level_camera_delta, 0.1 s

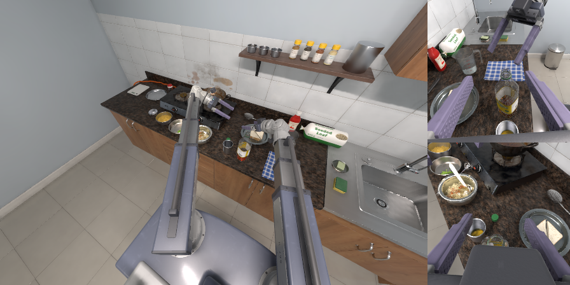R 221 601 645, -36 60 71, 89 0 45, 80. L 100 553 702, 86 40 -30, -33 0 -94, 80. Camera 1803, 0 77 64, 100 0 0

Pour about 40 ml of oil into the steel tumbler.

done
